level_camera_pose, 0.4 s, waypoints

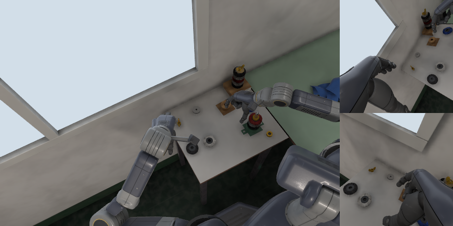R 152 1048 560, -30 93 -22, -59 0 81, 50, tips 15 2 124, 15 91 125, 7 43 73, -10 41 64, -22 40 58. L -94 908 407, 0 100 0, -7 0 -100, 96, tips 15 12 123, 21 -106 124, 4 -106 125, -13 -107 122, -28 -104 102. Base. Camera 1247, -10 87 48, 99 11 0
R538762390470593478441500581050t500500500i500500500m500500500r500500500l500500500 L477727352500600500493500400096t500500500i500500500m500500500r500500500l500500500 B500500500

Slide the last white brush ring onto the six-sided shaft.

R518780382466593484458500591050m500500501r500499502l500499502
